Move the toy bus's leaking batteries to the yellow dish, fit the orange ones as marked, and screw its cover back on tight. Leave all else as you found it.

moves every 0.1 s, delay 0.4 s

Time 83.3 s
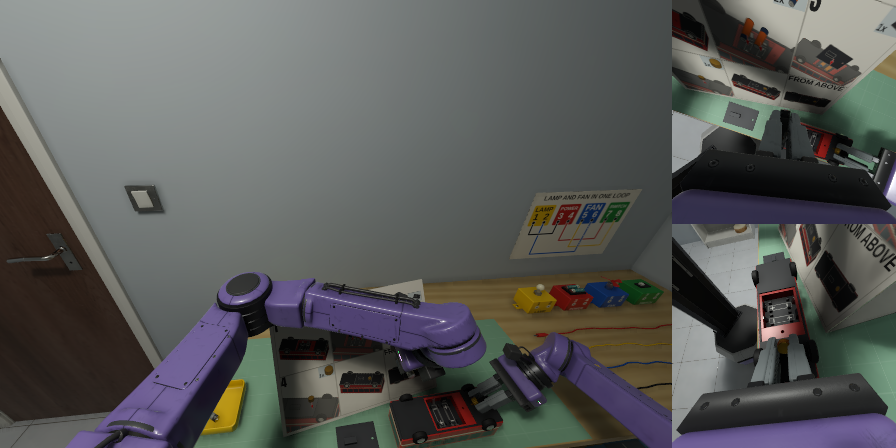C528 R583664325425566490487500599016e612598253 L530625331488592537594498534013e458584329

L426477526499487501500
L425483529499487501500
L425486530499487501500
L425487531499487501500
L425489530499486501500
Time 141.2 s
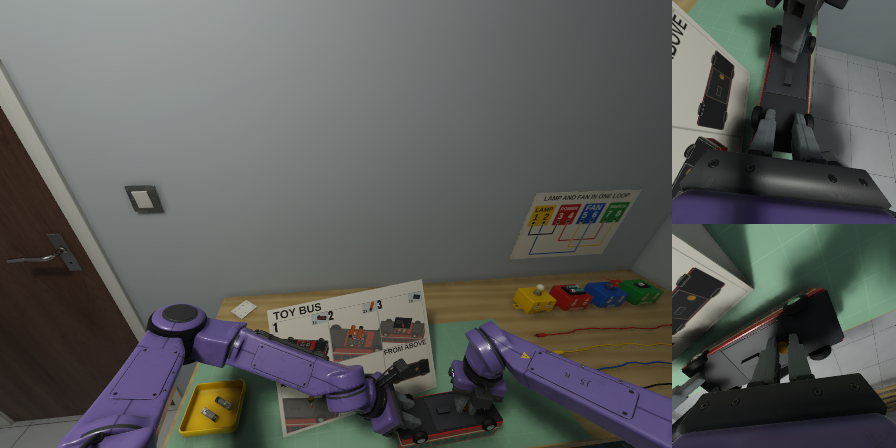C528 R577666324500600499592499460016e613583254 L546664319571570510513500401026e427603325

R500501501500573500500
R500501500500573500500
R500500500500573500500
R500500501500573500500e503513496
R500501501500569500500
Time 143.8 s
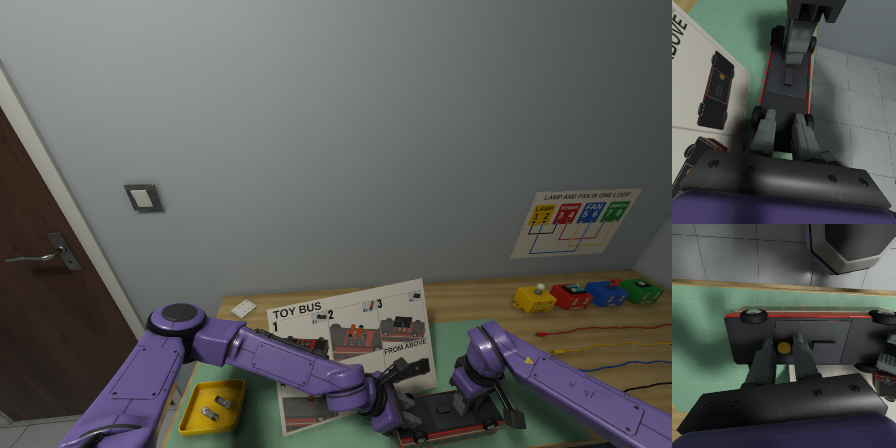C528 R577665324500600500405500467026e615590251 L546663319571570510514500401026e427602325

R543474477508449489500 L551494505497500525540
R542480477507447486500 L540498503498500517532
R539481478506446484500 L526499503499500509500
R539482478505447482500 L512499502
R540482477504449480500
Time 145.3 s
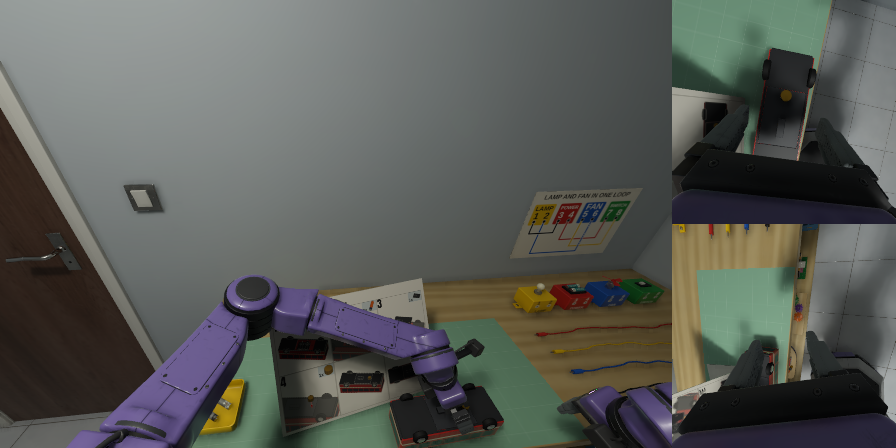C528 R616640301520592534535525410060e632576204 L568657322542591506514500401094e464588328

hold
R499500500
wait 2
L500509500
L499518500
L499526500
L499527500
R500499500 L500526500
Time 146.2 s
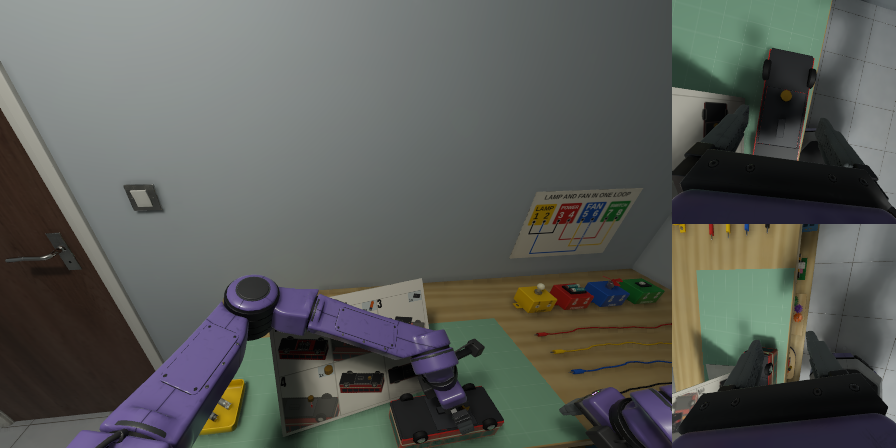C528 R616640301520592534535525410060e632576204 L568657322542591506514500401094e464589328

L500525500
L500522500
L500519499
L500512500
hold
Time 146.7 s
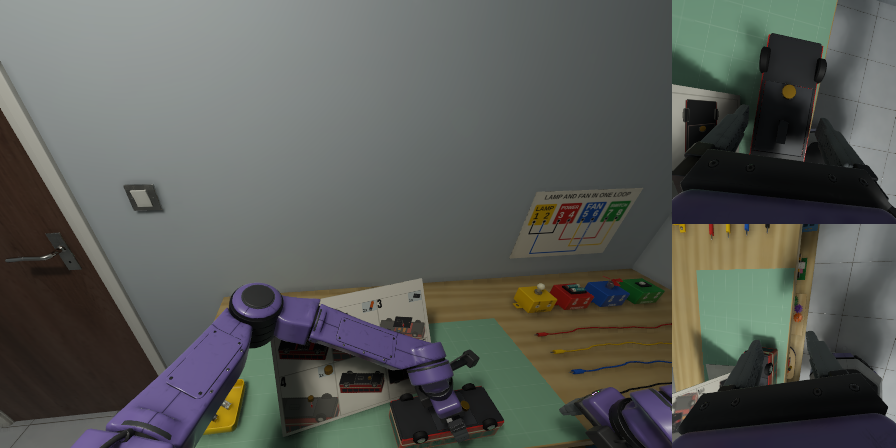C528 R616640301520592534535525410060e632576204 L568669322542591506514500401094e465595327

hold
L499499500500500500460
L499499500500500500460
L500499500500500500460
L500500500500500500490
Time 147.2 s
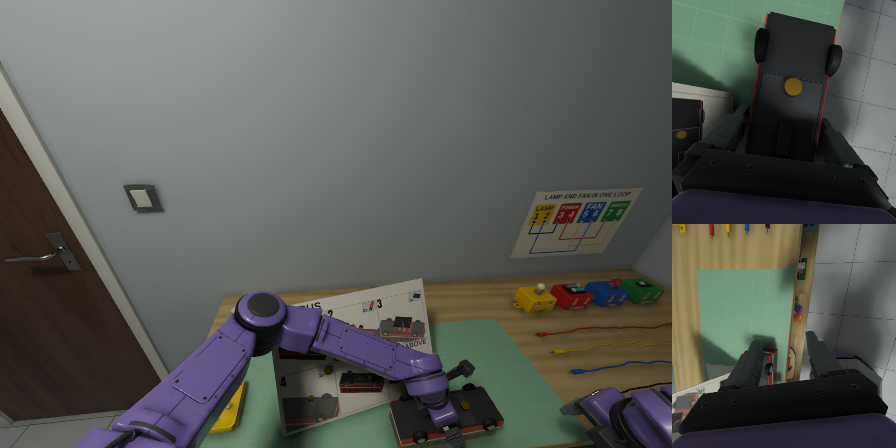C528 R616640301520592534535525410060e631576204 L568674322542591506514500401094e466597327

L500500500500500500490
L500500500500500500490
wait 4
L500493500
L500484500
L499466501
L496452503
L491440506
L486436510e479471505
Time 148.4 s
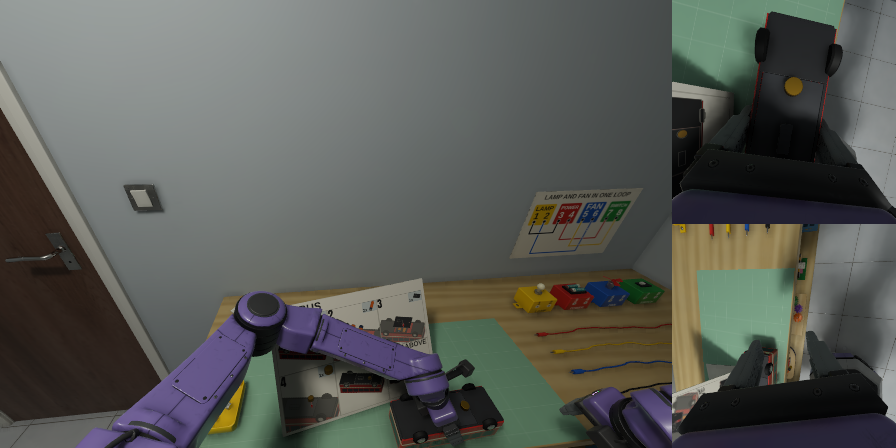C528 R616640301520592534535525410060e631576204 L568673322542591506514500401082e465596327

L483435513
L481436515500501500500
L480437515
L480436515
L480436515
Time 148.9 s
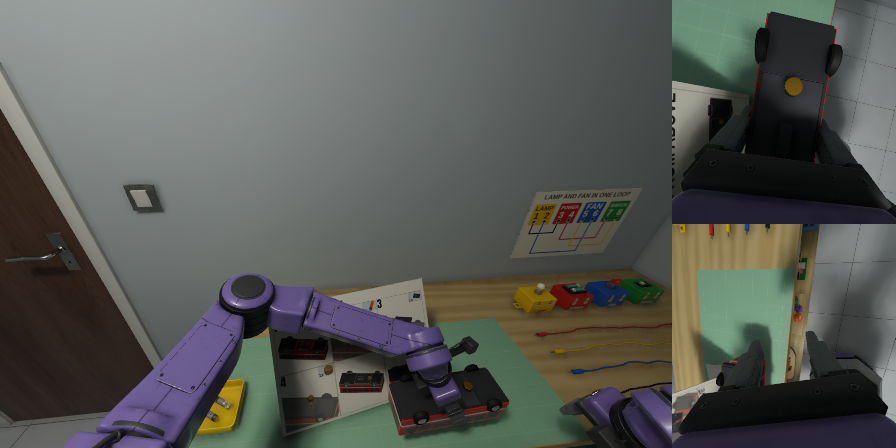C528 R616640301520592534535525410060e631576204 L564651324542591506514500401082e458585329

L479436516
L479436516
L479436516
L479436516500501500500
L477438518
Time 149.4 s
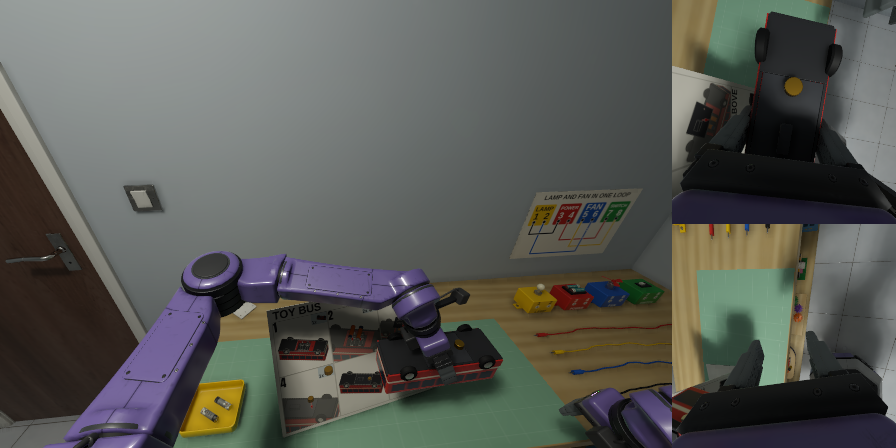C528 R616640301520592534535525410060e631576204 L556624331542591506513500401082e448572328

L472443522
L465451527
L457465533
L451478538
L447490541500500500500
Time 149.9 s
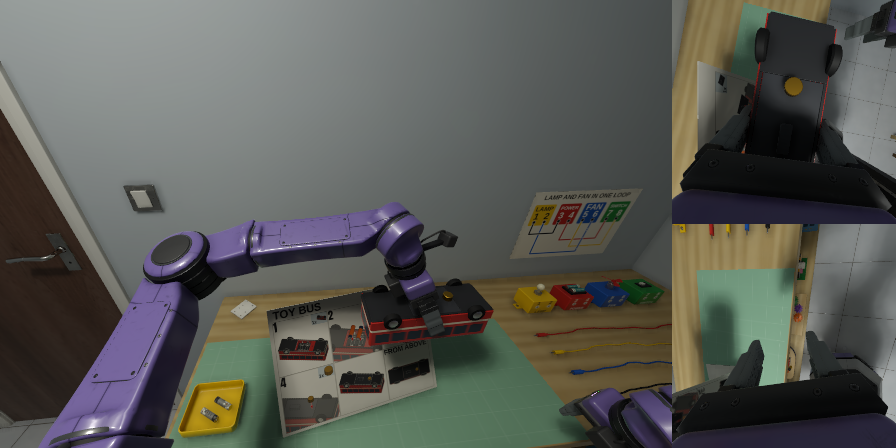C528 R616640301520592534535525410060e631576204 L546597338542591505512500401082e440561325

L446495541
L446498541
L446499541500500500500
R500500499 L446500541
L446502541
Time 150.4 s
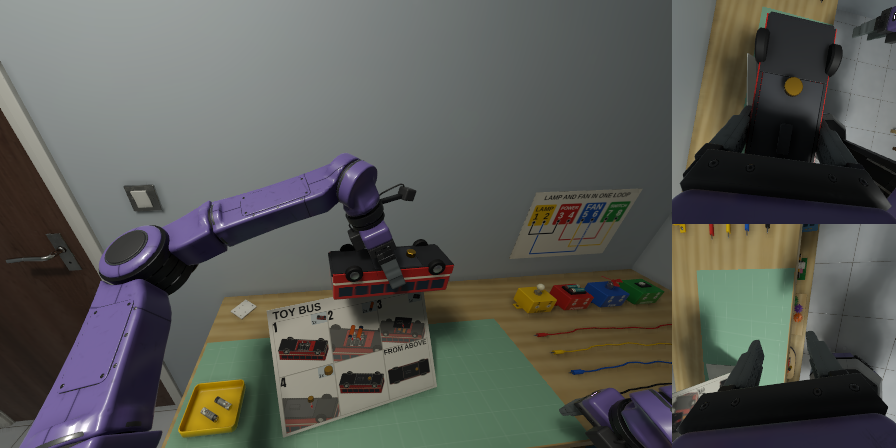C528 R616640301520592534535525410060e632576204 L526585354542591505511500401082e427561322

L447510540500500500500
L451521537
L458536531
L466547526500500500500
L473555520
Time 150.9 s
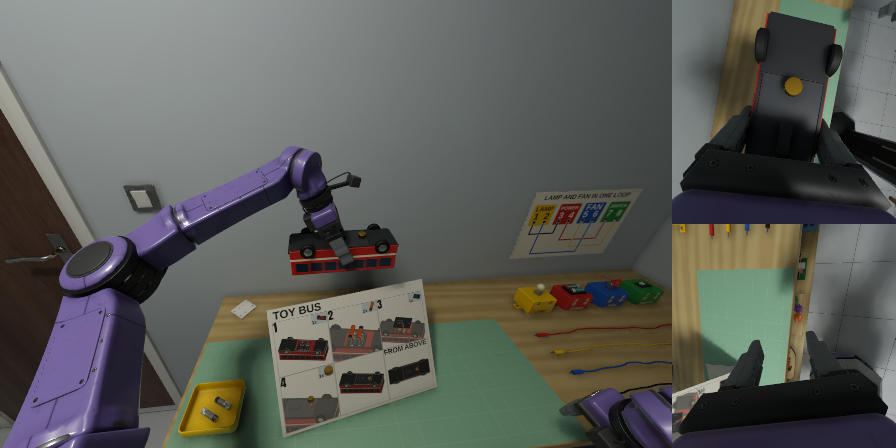C528 R616640301520592534535525410060e632576204 L501586374542591504511500401082e417564319

L477558517
L479560515
L479560515500501500500e494524501
L479560515
L479560515
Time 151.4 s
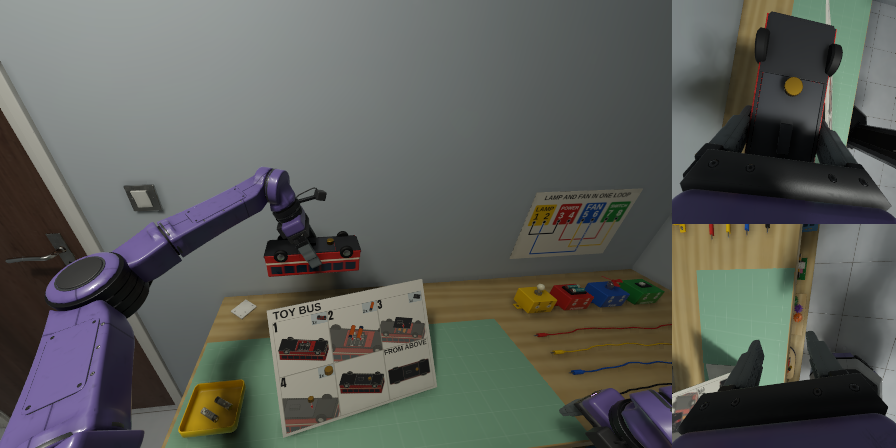C528 R616640301520592534535525410060e632576204 L487605385542590504510499401082e412572318

L479560515
L479560515
L480560515
L481560514
L484557511
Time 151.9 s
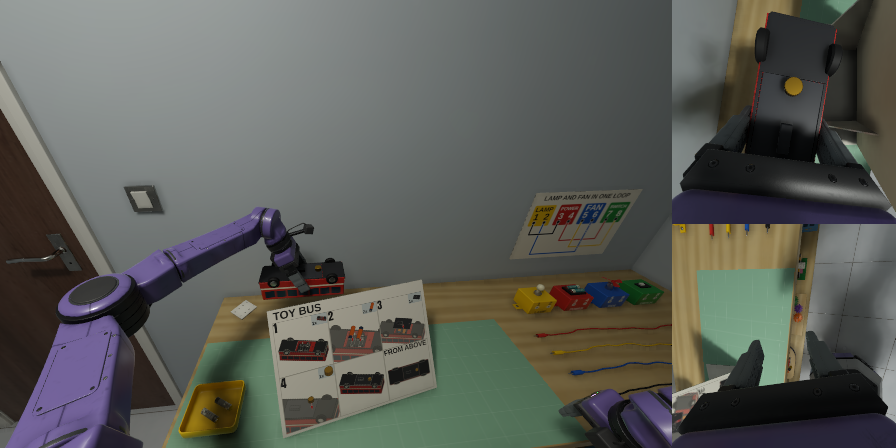C528 R616641301520592534535525410060e632576204 L477633392543590503509499400082e410582318

L488553508
L493540505
L497528502
L500513500
hold
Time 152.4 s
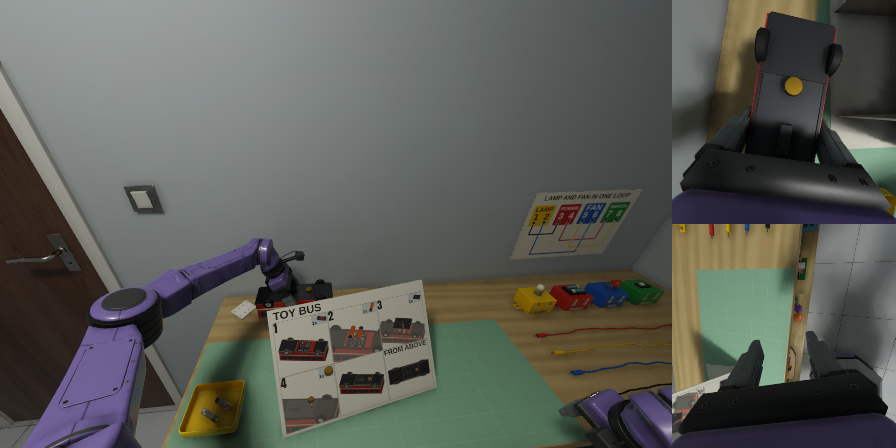C528 R616641301520592534535525410060e632576204 L469660398543590503509499400082e415591321

hold
hold
hold
hold
hold
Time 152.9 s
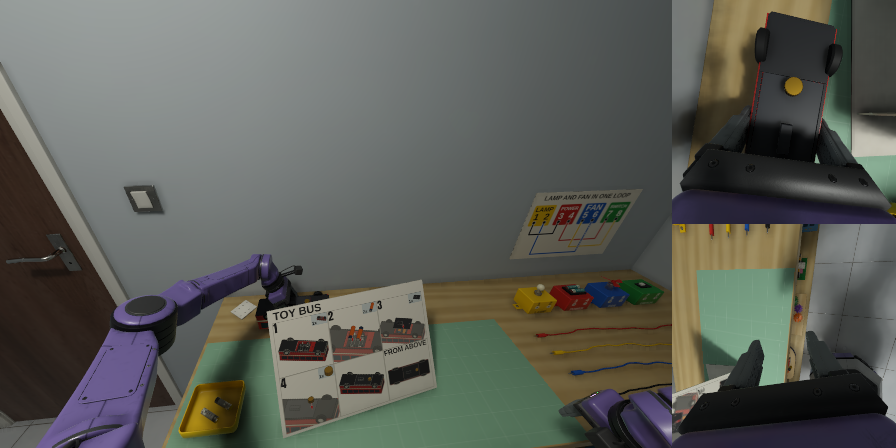C528 R616641301520592534535525410060e632576204 L468670399542591503509499400082e417595322

L500497500
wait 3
L500506499501500500500
L500514499
L500518498
L500516499500500501512
hold
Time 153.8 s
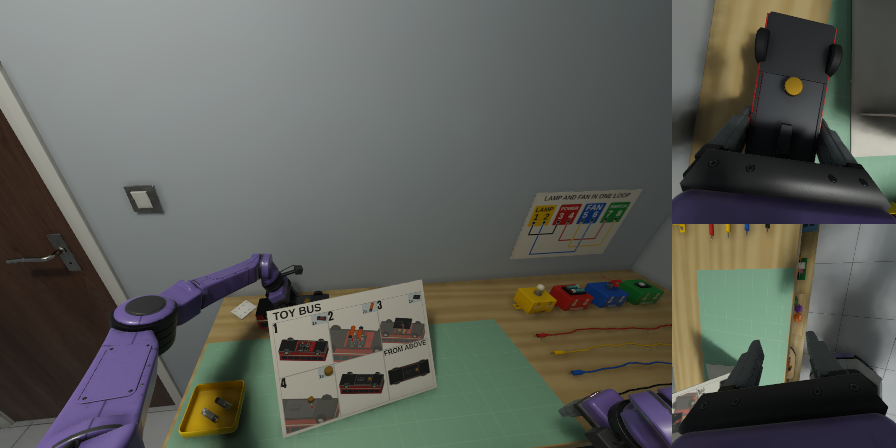C528 R616641301520592534535525410060e632576204 L468670399542591503509499400082e417595322

L500504499
hold
hold
hold
hold
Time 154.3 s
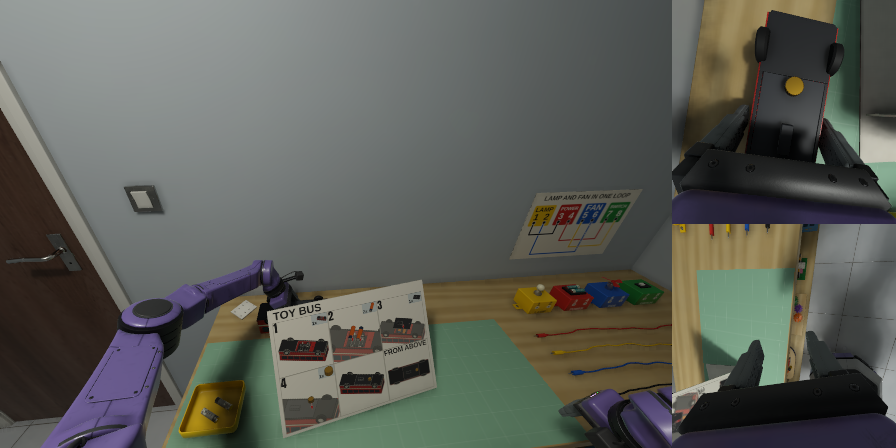C528 R616641301520592534535525410060e632577204 L468676399542591504509500400094e419597322

hold
hold
hold
L499501501
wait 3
L500491499
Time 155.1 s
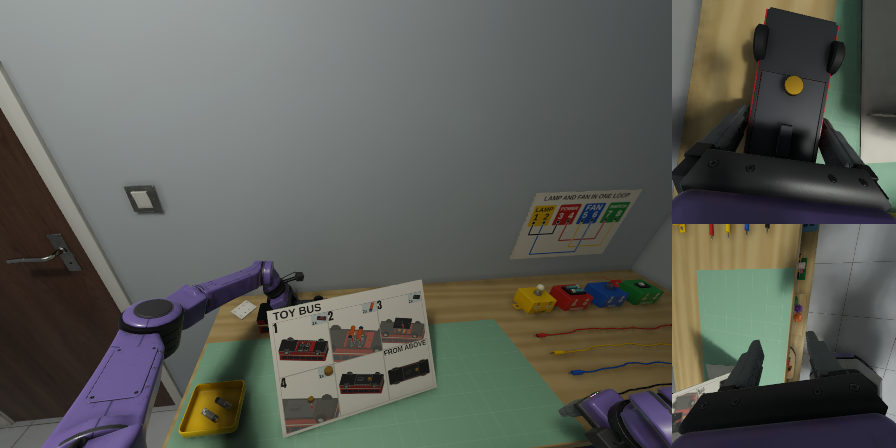C528 R616641301520592534535525410060e632576204 L468676399542591504509500400094e419597322

L500480499
L500460500
L500447500501500501500
L497442498502494511500
L495448495503488521500
L493458493504484526500
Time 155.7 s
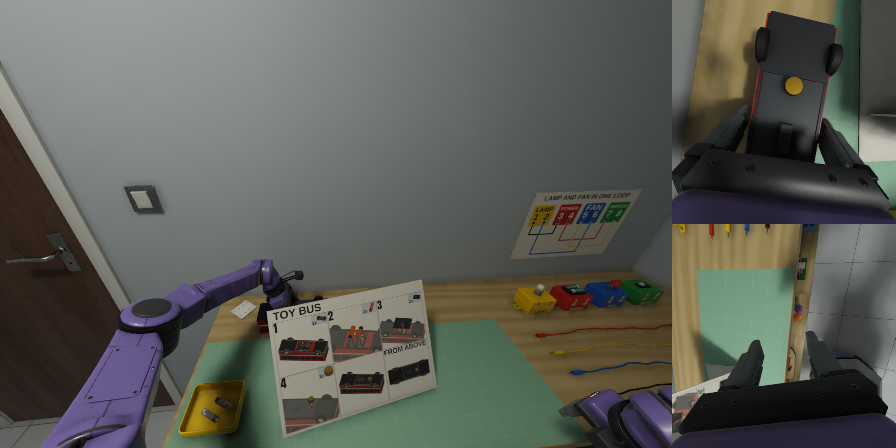C528 R616641301520592534535525410060e632576204 L468672399541591504509500400094e417594322

L492467492505484524500
L494476492505488519500
L495483493503492513500
L497491495501496507500
hold
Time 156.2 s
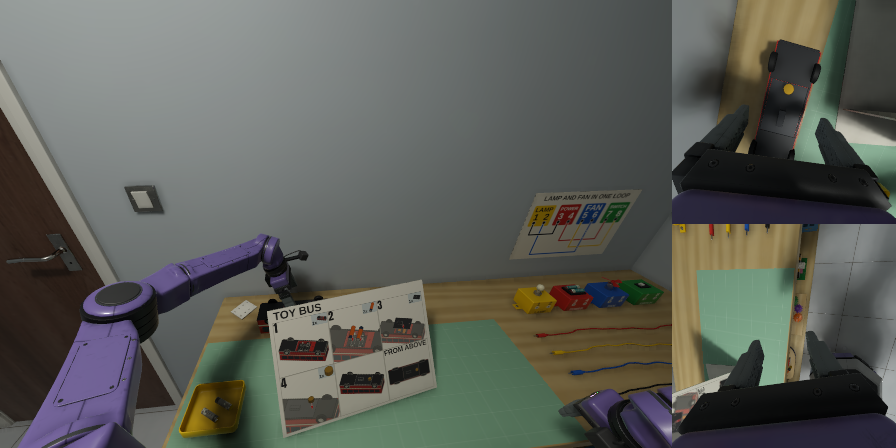C528 R616641301520592534535525410060e631577204 L465649397515598514524510403094e412582320

hold
hold
hold
hold
hold
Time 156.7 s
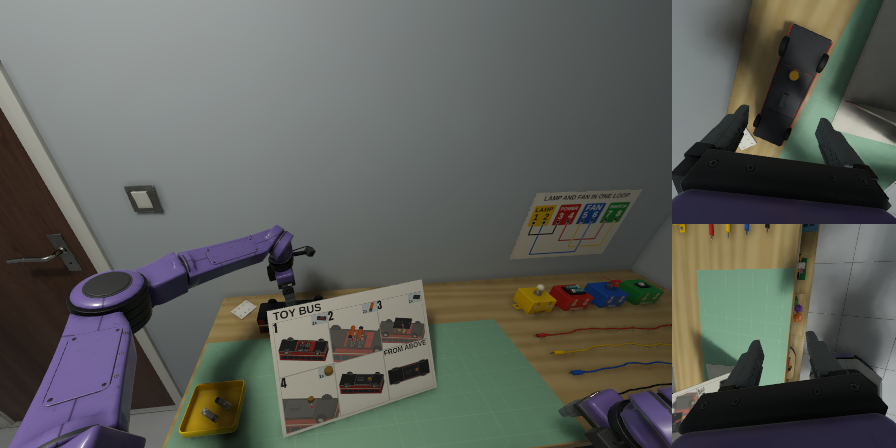C528 R616641301520592534535525410060e632576204 L464645395503598517529516406094e412578319

hold
hold
hold
hold
hold
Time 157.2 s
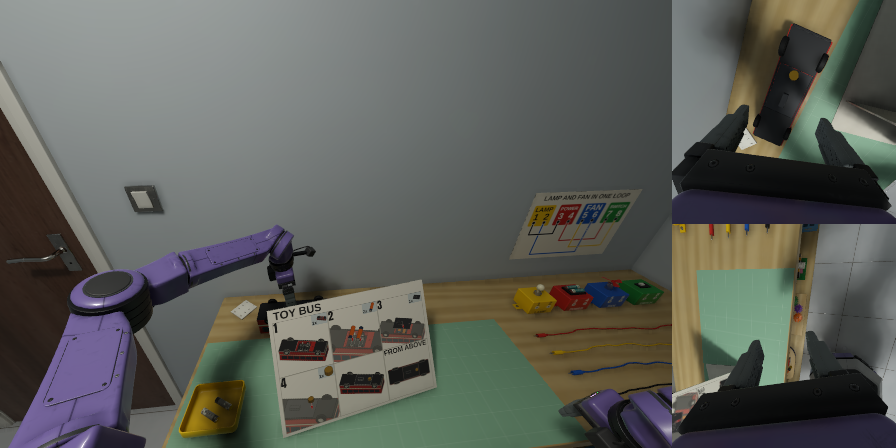C528 R616641301520592534535525410060e632577204 L464645395503599517529515406094e412578320

hold
hold
hold
hold
hold
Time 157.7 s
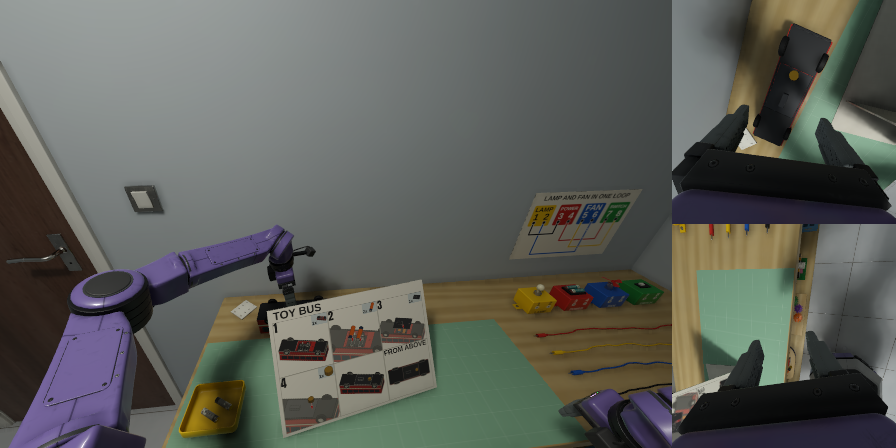C528 R616641301520592534535525410060e632576204 L464645395503599517529515406094e412578320

done
